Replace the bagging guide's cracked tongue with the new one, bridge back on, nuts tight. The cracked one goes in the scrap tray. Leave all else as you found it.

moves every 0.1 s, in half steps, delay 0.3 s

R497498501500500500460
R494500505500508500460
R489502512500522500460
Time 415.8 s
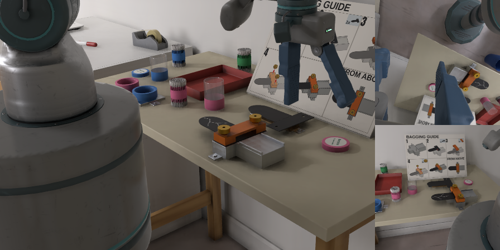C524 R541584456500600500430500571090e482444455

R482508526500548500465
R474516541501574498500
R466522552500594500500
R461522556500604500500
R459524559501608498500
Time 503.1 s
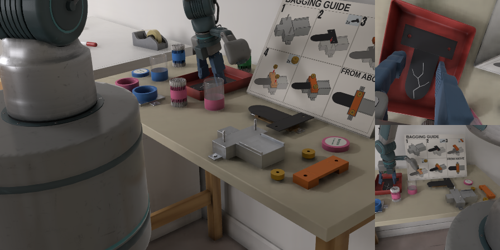C524 R518628611521597515558500419066e475497539

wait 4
R499496497
hold
hold
hold
R502486494
R503476492500502500500
R503470492500506500500
R504472488499512502500
R508466471496526502500
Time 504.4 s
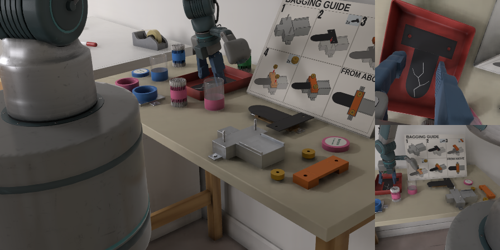C524 R518627610521597515558500419066e475497539

R516462448493542503504
R526466421494554501500
R532476401493558500500
R535484390491558499500
R535488390492556497500
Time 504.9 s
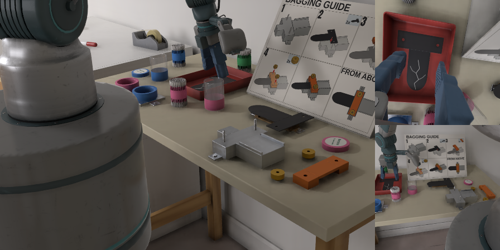C524 R520619604522597509541499409067e474490536

R535490390493554493500
R535490390494554491500
R535492390492556490500
R535490390494556488500
R535492390493554485500
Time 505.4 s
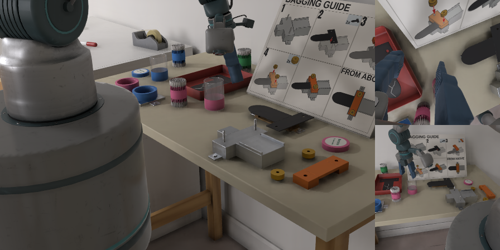C524 R529614577525597491489494401070e479481528

R533496392493554483500
R530510404494554481500
R525522422494550481500
R514528451496538485500
R505524479497522491500
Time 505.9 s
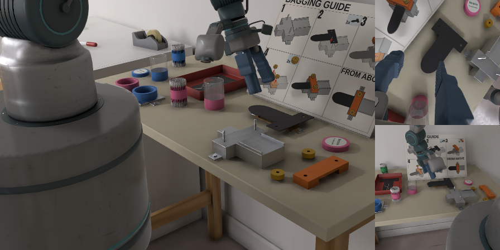C524 R538613548527593473440494420070e485476520

R500512493497510493500
R498502499499502497500
hold
hold
hold
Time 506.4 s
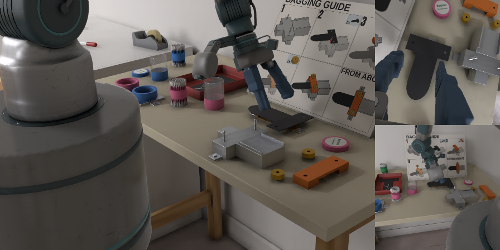C524 R541619536527588462419500442070e490482521

hold
hold
R498498499
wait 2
R500508500
R501520498
R501530498
R501532498
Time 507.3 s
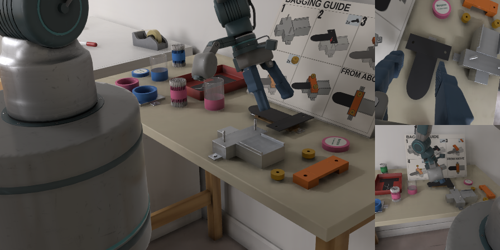C524 R541619537528588462419500441070e490482521

R501526498
R501516498
R501508498
R500502500
hold
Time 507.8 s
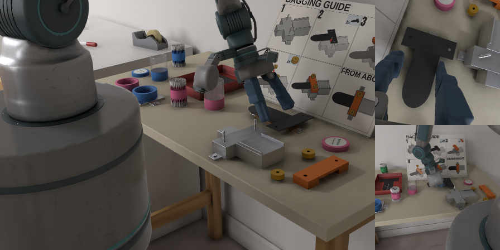C524 R542627537528588462419500441070e492488524

R498498499500500500476
hold
hold
hold
R499496497
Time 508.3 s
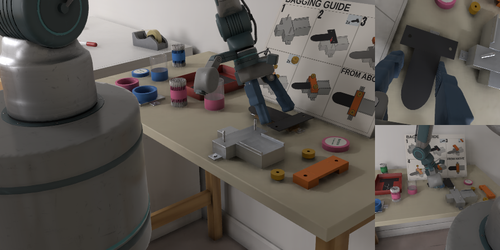C524 R542628537528588462419500441064e493489524

R499484497
R496468495
R480444486
R461432473
R439440455
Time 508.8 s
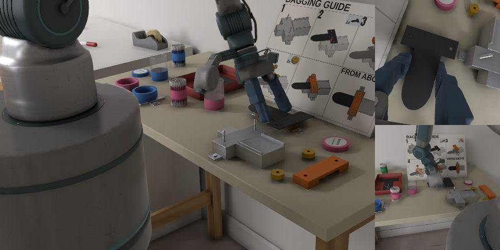C524 R542626537528588462419500441057e492488524

R422460441
R413476435
R411486436
R416500439
R425512446
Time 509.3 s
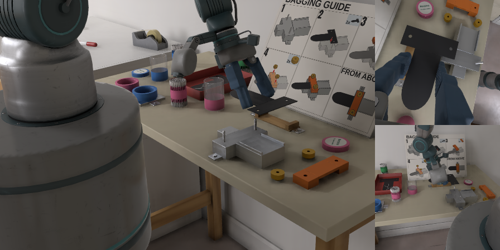C524 R527613527528588463419501441057e484472517

R452520464
R478520482
R495514494
hold
R499498497
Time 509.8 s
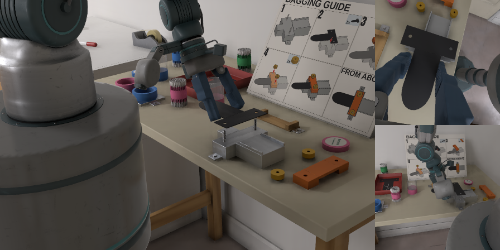C524 R510615514528588462419501441057e476466517

hold
hold
hold
R498502499
R498508499501500498500
R500512500
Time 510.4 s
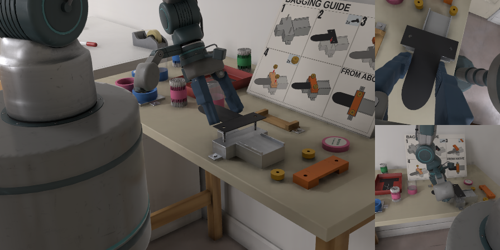C524 R509616514528588462419500441057e477468518

R498514499
R499518497
R499522497
R500524500
R498520499
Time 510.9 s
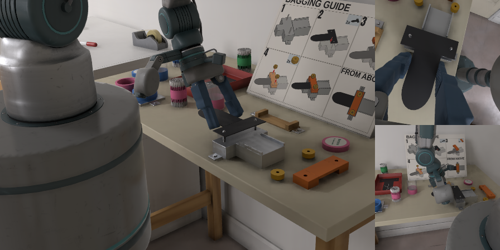C524 R509620514528588462419501441057e478470519

R499510497
R499502497
hold
hold
hold
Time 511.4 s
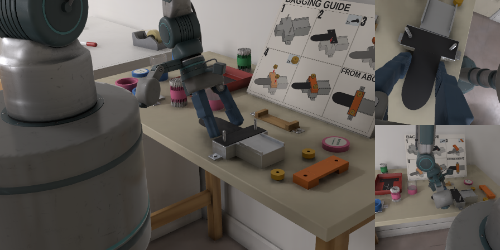C524 R509625514528588462419501441057e480475523

R499498497500500500510
hold
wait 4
R497488498
R495476497502502501500
R495472497507508500500
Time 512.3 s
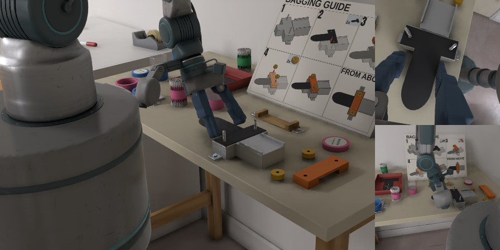C524 R509625514528588462419501441067e480475523

R498472496516516499500
R502468497526524498500
R510464492530532499485
R527462475533542498500
R548464458534552497500
